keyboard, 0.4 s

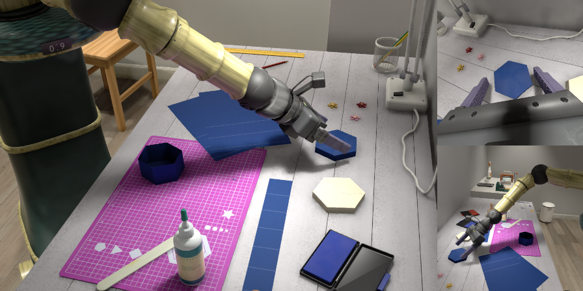R 204 598 833, 74 64 21, 27 0 -96, 96. Camera 1311, -3 59 80, 100 6 0

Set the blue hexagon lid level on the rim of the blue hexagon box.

> d9 f19 w2
